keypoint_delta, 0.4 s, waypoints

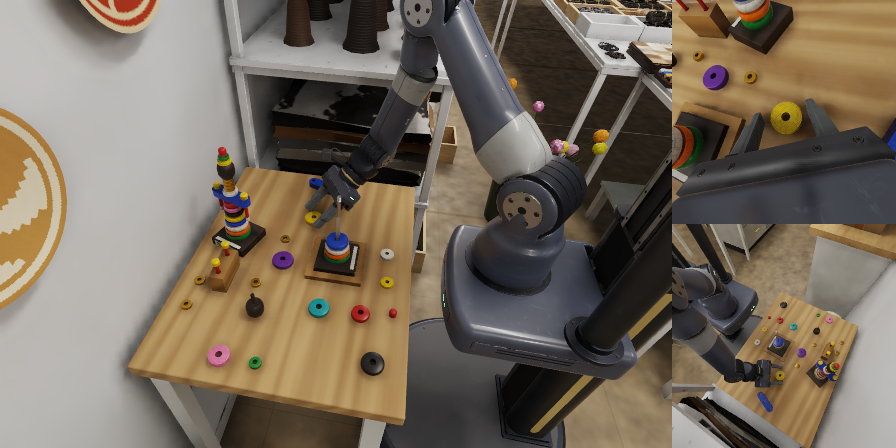R -38 655 736, -66 71 -23, -33 0 94, 62. Base. Camera 677, 2 68 73, 100 -2 0

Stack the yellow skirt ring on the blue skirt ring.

R500505500491499525509499476 B500500500
